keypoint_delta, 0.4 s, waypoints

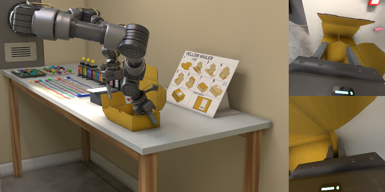R 43 564 1898, 47 83 30, 54 -1 -84, 9. L -122 484 2055, 13 99 -8, 89 -8 46, 62. Base. Camera 595, 0 23 97, 100 -1 0

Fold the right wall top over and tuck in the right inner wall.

R505503501502500497497500504 L514517500484504491503496493 B500500501
